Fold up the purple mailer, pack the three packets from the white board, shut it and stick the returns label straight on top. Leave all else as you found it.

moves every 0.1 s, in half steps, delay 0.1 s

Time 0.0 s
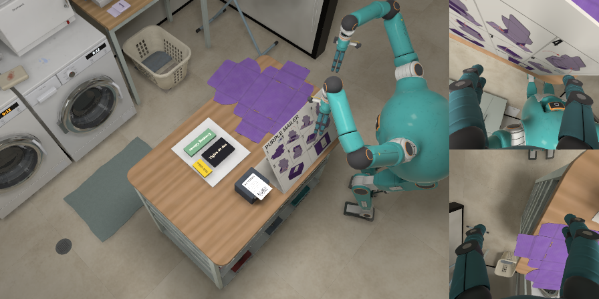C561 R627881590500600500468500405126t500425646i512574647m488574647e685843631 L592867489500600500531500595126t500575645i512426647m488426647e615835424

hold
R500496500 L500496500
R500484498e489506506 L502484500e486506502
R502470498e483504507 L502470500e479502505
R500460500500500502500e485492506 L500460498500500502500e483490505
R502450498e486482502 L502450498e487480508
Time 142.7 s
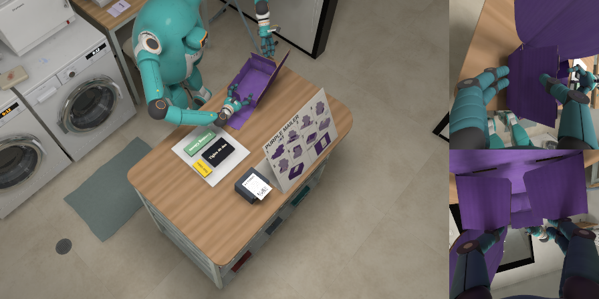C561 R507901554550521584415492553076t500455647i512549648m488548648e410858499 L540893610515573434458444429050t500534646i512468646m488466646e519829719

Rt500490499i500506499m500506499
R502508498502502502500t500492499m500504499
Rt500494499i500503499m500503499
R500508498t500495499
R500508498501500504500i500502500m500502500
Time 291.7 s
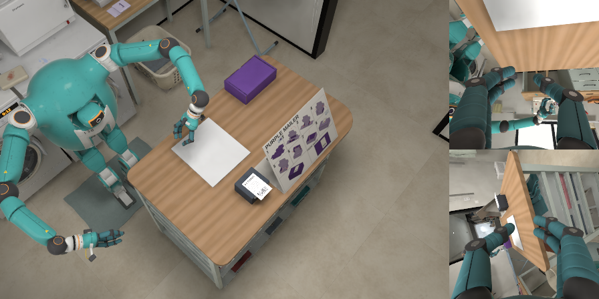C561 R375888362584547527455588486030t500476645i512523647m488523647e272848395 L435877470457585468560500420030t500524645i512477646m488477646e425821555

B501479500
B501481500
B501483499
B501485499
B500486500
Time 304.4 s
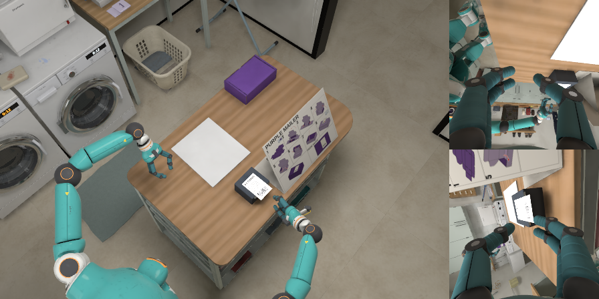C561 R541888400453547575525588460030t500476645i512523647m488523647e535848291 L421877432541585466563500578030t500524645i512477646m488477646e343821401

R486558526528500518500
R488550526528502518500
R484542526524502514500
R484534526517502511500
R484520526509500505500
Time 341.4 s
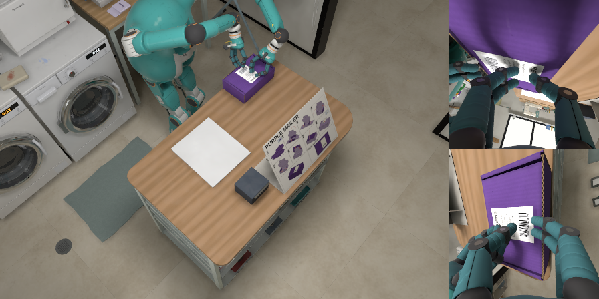C561 R503895596515586452436546561022t500480646i512519647m488519647e453816570 L523900586446579470570521432015t500516645i512484646m488484647e519833665

R471478467512496498500 L500492500505500497500t500496500
R476482456530492492500e459470401 L503488494513502482500t500494500m500505500
R487496455544488491500 L503490492519504467500t500493499i500504500m500505500
R491502454550486490500 L503496492521506459500t500494500i500504500m500505500
R493506454550486488500 L503500494523506457500t500494500i500504500m500505500
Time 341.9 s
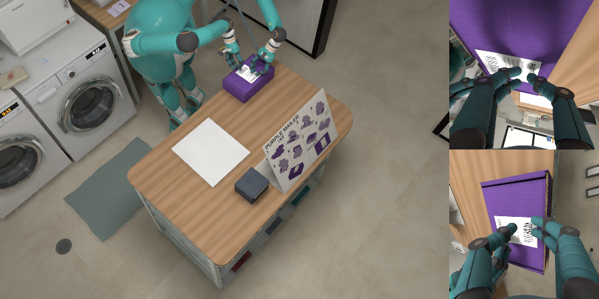C561 R498892588523593471434537565022t500480646i512519647m488519647e444810549 L524898585457587477572517432006t500512646i512488646m488489647e517826663

R495506455551484486500 L503500494523504457500t500495500i500504500m500505500
R497508457549484487500 L503502492523504459500i500504500m500504500
R497516465536490491500 L503506494520504465500i500504500
R502524476523494493500 L503510496514504474500t500496498i500502499m500503498
R504528488512496498500e485524481 L502516500506502487500t500492496i500504498m500506497
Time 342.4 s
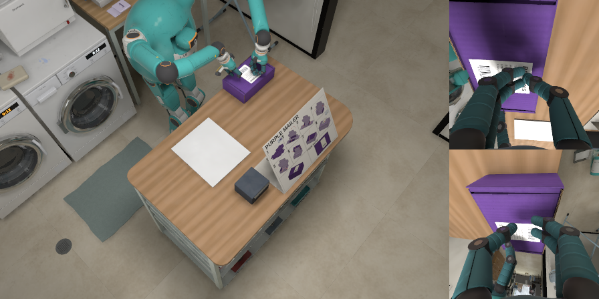C561 R497894577536592515429517568022t500480646i512519647m488519647e424822519 L525899584494600497572502431000t500506646i512494646m488495647e509813652

R505526495 L499518504t500489495i500507497m500508496
R502516498500500500500 L486512514t500494497i500504498m500505498
R500508498 L469508528502500500500t500497499i500502500m500504499e496476516
L464508535502500500500t500492496i500505498m500507497
R500506498 L464506535t500489495i500507497m500509496
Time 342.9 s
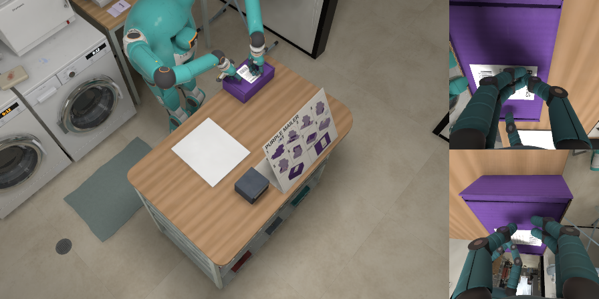C561 R498899576537590521428514567022t500480646i512518646m488519647e422826517 L523901587500600500572499430000t500503644i512495646m488496646e507809652

L464506535
L464506535t500490495
Ri500502501 L464504535t500492496i500506497m500507497
L465504533
L465504519t500491495
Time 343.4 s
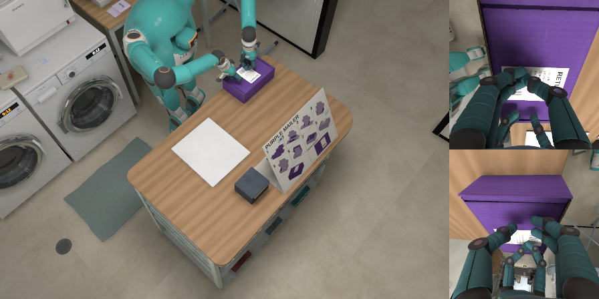C561 R498899576537590522428514568022t500480646i512518646m488519647e422826517 L513902596501600500572499430000t500502644i512496646m488497646e506803658

L465504501m500507497
L470504485
L474504474t500490495i500507497m500508496
Ri500503501 L487504466
L502504464
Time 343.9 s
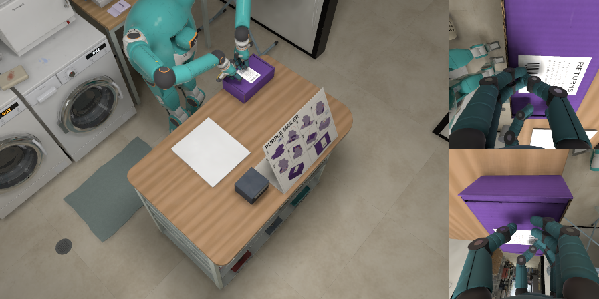C561 R498899576537590521428514568022t500480646i512518646m488519647e422826517 L505902596500600500572500430000t500502644i512496645m488497646e504801657

L518502464
L530502464
Ri500503502 L535504467
L535504467
L537504467
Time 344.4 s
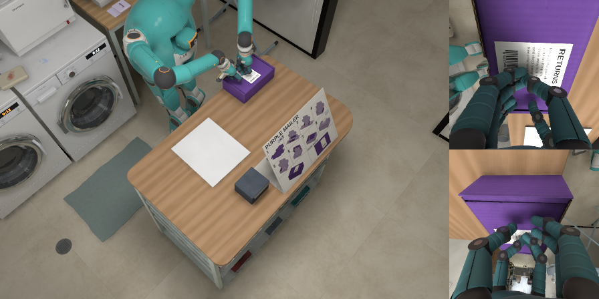C561 R498899576537590521428514568022t500480646i512519646m488519647e422826517 L510902586500600500572500430000t500502644i512496645m488497646e504806650

L538504465
L538506465
L533506469
Ri500504502 L521506481
Li500507497
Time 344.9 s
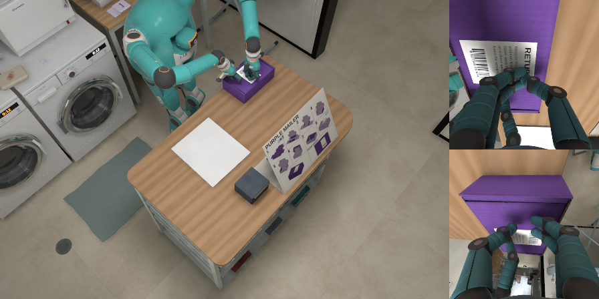C561 R498899576537590521428514568022t500480646i512518647m488519647e422826517 L519901577500600500572500430000t500501644i512496645m488497646e505813644

hold
Ri500505501
R500504498t500497500i500509501m500504500 L502504498t500492496m500508497
R500496498t500488500i500519501m500512500 L502490498t500500498i500499499m500501499
R500486498t500484500i500527500m500516500 L504474501t500516501i500486501m500486501
R499476504498500498500i500525499 L511456518493500503500t500520501i500480501m500477501e501470531
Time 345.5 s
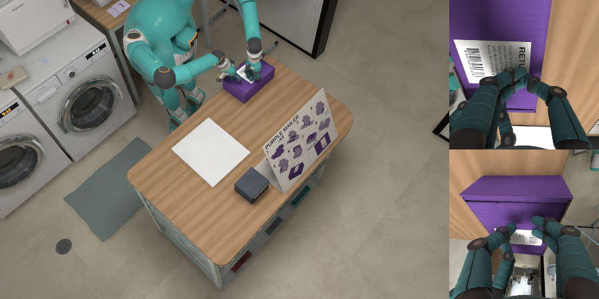C561 R498898575537590521428514568029t500477646i512523647m488522647e422826516 L520901576500600500572500430000t500502644i512495645m488496646e505813643

R498470514492500497500i500508499 L520448540489500506500t500524502i500479501e513466561
R496476538481502491500i500497500 L533450562484502510500t500517501m500485500e526474593
R495486560472504486500i500492500 L544458580480502513500i500492500m500493500e533488614
R496486568466504483500 L549456587477500515500e526494623
R496486568467504481500 L547454586477500515500
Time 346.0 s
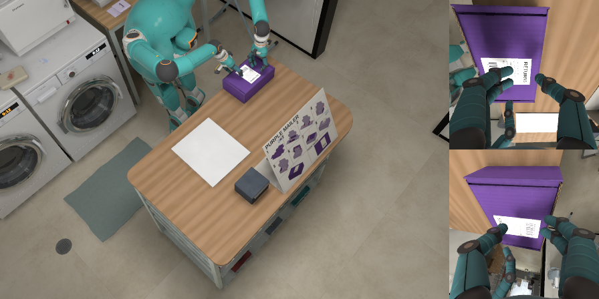C561 R497892582543590509430527566056t500464646i512539647m488535647e427818523 L527888588493599488571497430037t500528645i512474646m488474647e510806663

R495504558472502484500 L545458586477502515500
R499520548479502489500 L546458584477502515500
R503532533489502494500 L548458584477502515500
R507542521 L544460580478502513500
R508546511 L525476548487500508500
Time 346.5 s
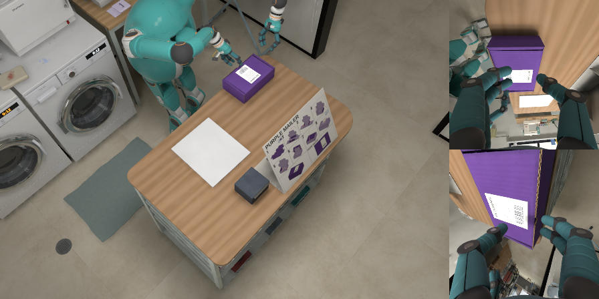C561 R498894597554583488437550559055t500464646i512536647m488535647e441814541 L540875612480592467571491430040t500529645i512472646m488473647e513810693

R511540506 L508494513
R517524493
R525510482
R528502476e493498491 L500500500
R526500476
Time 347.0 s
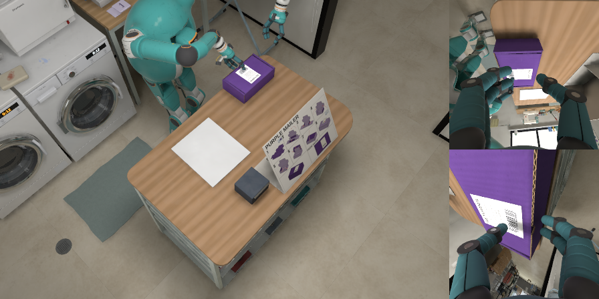C561 R502902596554583487437550559055t500464646i512536647m488535647e445821543 L543872617476589462572490431040t500529645i512472646m488473647e513812699

R526500476i500499500
R526502478
R517500484i500498500
R505502495
hold
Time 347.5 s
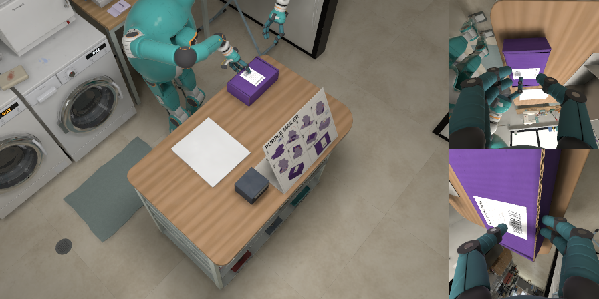C561 R508902591554583488436550559055t500464646i512536647m488535647e443821540 L544872618476589462572490431040t500529645i512472646m488473647e513812699

hold
hold
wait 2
R500500502
hold
hold
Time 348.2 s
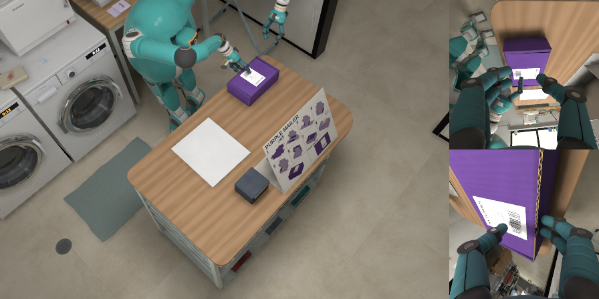C561 R508902591554583488437550559055t500464646i512536647m488535647e443821540 L543872618476589462572490431040t500529645i512472646m488473647e513812699

hold
R484494510
R469484516
R467460507i500501500
R473438494
R474428484502500502500
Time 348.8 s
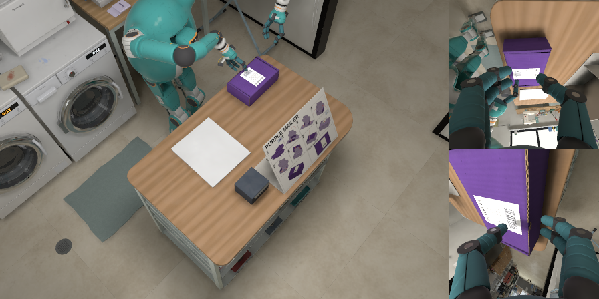C561 R503898593554583487437550559054t500464646i512535647m488535647e442817540 L544872618476589462572490431040t500529645i512472646m488473647e513812699

R474428474504500503500
R463436450509498505500
R452448428517498511500
R446456415521498511500e388490414
R445460411523496512500e379500421
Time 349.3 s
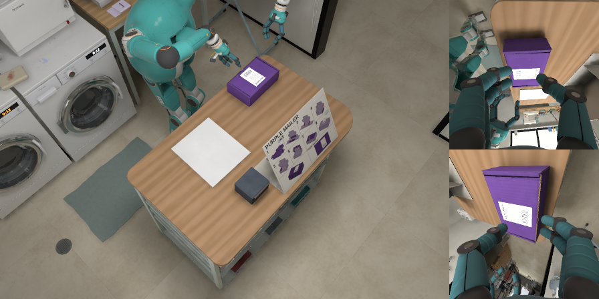C561 R493880582551586494434543561055t500464646i512536647m488535647e424807526 L544872618476589462572490431040t500529645i512472646m488473647e513812699

R443462408522496514500e375510430
R448466415522498514500e387516448 Le498494498
R469478449513498508500
hold
R500504500500500502500
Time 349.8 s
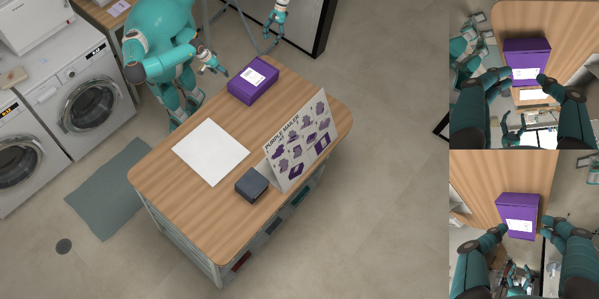C561 R479870561543590512429525566055t500464646i512536647m488535647e394809511 L543871617477589462572489431040t500529645i512472646m488473647e512811699

hold
R500500500
hold
hold
hold
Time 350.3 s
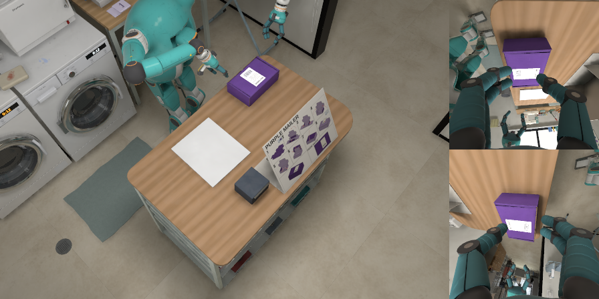C561 R479871561542590512429524566055t500464646i512536647m488535647e394809511 L543872618476589462572490431040t500529645i512472646m488473647e512811699

hold
hold
hold
hold
hold
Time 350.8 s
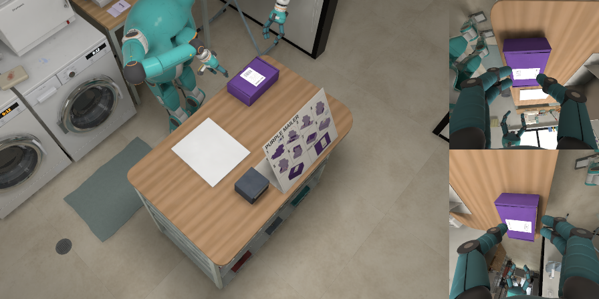C561 R479871561542590512429524566055t500464646i512536647m488535647e395809511 L543872618476589462572490431040t500529645i512472646m488473647e512811699

hold
hold
hold
hold
hold
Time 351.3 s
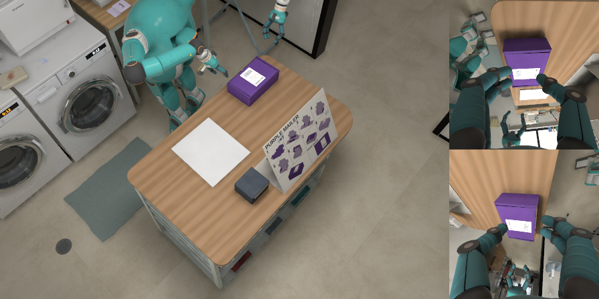C561 R479871561542590512429524566055t500464646i512536647m488535647e395809511 L544872618476589462572490431040t500529645i512472646m488473647e512811699

done
